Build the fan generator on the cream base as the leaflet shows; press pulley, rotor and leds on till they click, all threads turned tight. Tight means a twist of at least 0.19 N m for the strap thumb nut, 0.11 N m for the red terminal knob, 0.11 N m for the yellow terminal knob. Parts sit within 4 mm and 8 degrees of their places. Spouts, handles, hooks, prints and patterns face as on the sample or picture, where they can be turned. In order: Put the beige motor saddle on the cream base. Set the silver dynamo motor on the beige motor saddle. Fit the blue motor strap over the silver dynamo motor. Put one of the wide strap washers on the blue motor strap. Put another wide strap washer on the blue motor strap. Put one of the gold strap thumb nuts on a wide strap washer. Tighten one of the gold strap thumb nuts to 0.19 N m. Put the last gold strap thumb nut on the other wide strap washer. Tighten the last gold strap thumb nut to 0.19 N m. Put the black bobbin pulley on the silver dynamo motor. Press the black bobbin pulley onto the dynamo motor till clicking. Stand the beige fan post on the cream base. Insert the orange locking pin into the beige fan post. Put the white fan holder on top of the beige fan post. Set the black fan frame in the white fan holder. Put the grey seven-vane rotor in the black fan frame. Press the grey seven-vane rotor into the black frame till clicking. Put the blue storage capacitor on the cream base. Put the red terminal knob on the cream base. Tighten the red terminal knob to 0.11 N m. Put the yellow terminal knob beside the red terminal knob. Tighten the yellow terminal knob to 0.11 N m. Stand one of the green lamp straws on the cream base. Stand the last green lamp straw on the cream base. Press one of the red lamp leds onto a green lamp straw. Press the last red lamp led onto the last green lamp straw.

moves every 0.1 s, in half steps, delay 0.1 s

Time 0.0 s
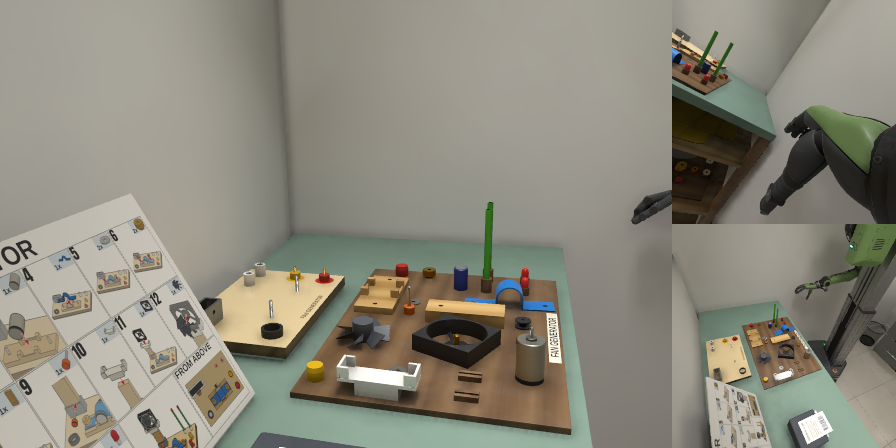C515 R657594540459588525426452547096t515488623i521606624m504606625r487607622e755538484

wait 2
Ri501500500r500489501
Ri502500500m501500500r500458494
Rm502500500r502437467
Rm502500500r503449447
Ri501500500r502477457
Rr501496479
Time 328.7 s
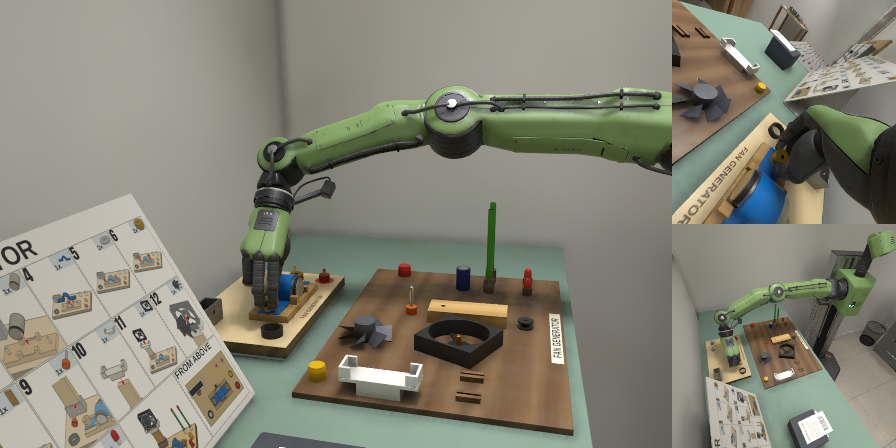C515 R469594475496600501472499404016t514530624i524562626m506561625r490540560e544530492

R495500503484562469500t504524491r500501497
R495500505478562469500t504525491r500501498
R497502506476560470500
R497502506475552474500
R497502504475542478500i497487495r500501499
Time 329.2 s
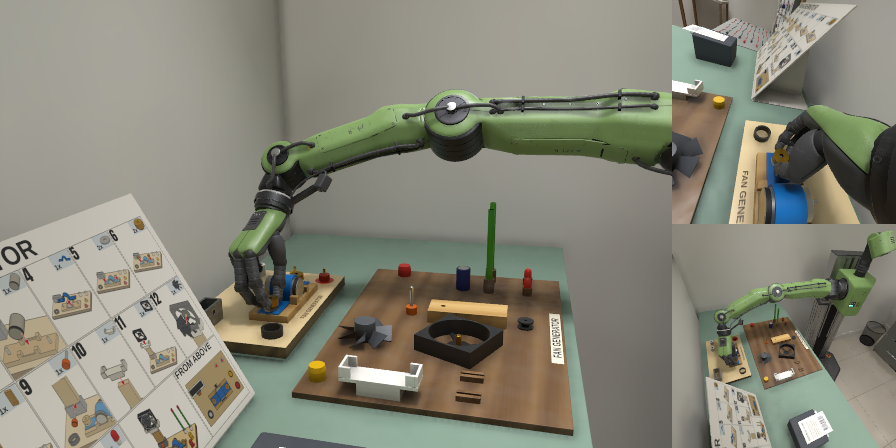C515 R469594476519596479427500432015t514531624i525562626m505560624r490542557e545532495

R499502504478532483500
R500502502482524487500t505522493i497488496m500492498r500501499
R500502500489514492500t504520493i497489496m500493498
Rt504519494i497490496m500495499
R500500498t504521493i497488496m500494498
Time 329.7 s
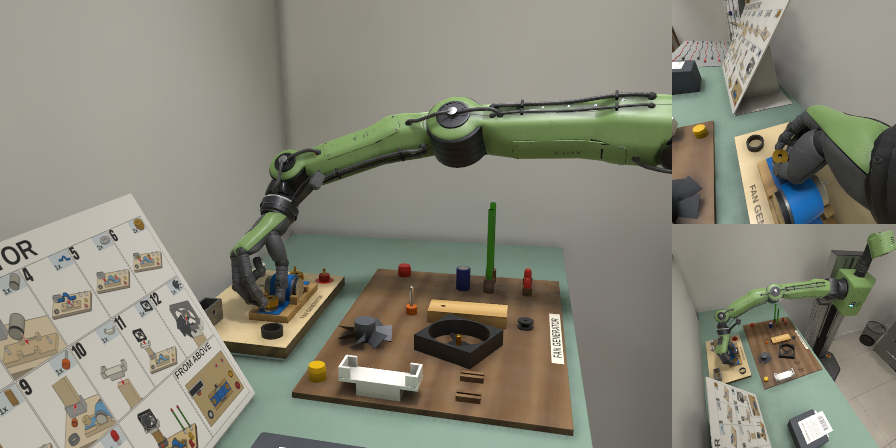C515 R469594476523589460413500450016t514530624i524562626m505560624r490543556e546535499

Rt504524491i497487495m500493497
Rt503519494i498490497m500494499
Rt501507499i499497499m500498500
R500500500502498500500t500499500i500501500m500501500
Rt500498500i500502500m500502500
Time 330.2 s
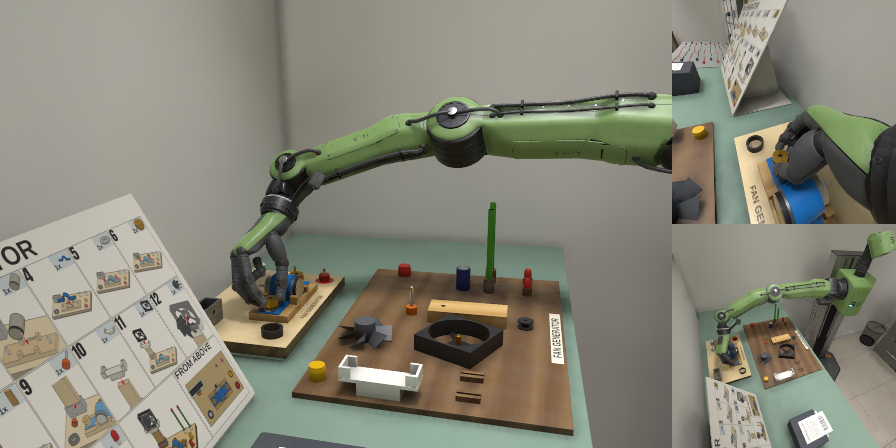C515 R468594476523589461413501450018t514529625i524563626m505560624r490543556e546535498

R500500498502496502500t500497499i500503499m500504500
R501500496505492505500t500497500i500504500m500505501
R501498496511486508500t500495500i500507500m501509501r500498504
R503498494516476512500i500505500m501507501r500499505
R503498494522468517500t501498500r500499505
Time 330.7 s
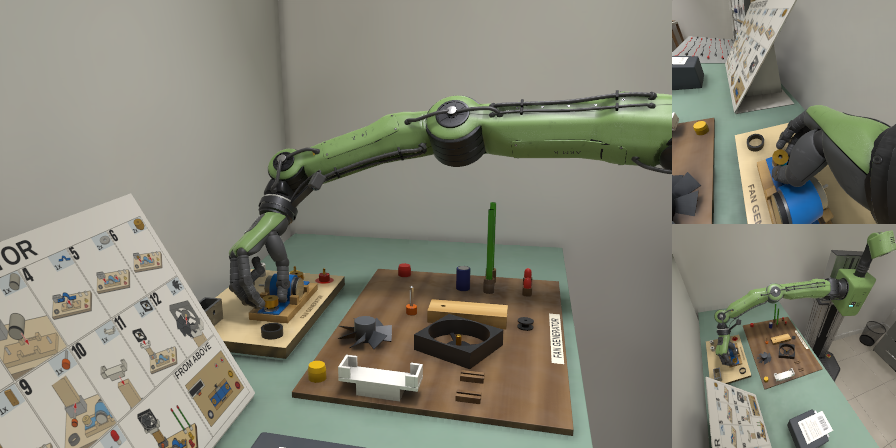C515 R468594476522593470419500441031t514523625i524570626m506569625r490541559e545533497

R503498494525456524500r500499506
R503496492526446528500
R505498493524438532500r500499504
R507498495520434533500
R508500497516434532500
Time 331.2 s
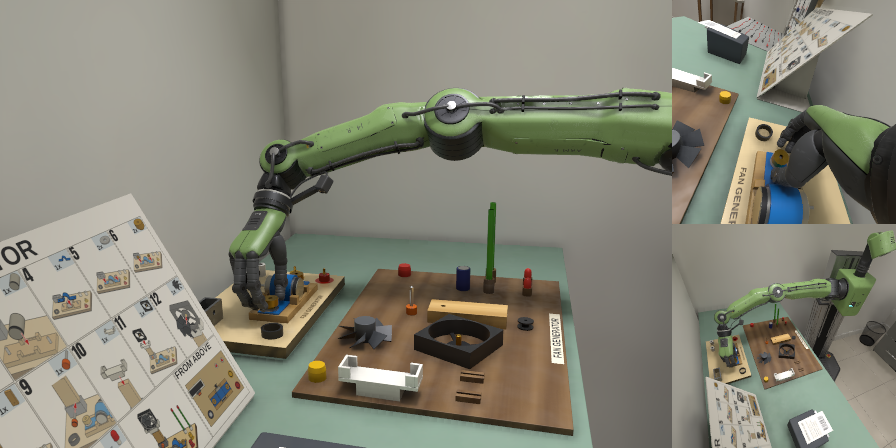C515 R469594475504600497456499410033t515523624i524571625m506570625r490540565e544530492

R506500499511434534500
R508500499507436533500
R508500501503438535500
R508500501499440534500
R508500503495444534500
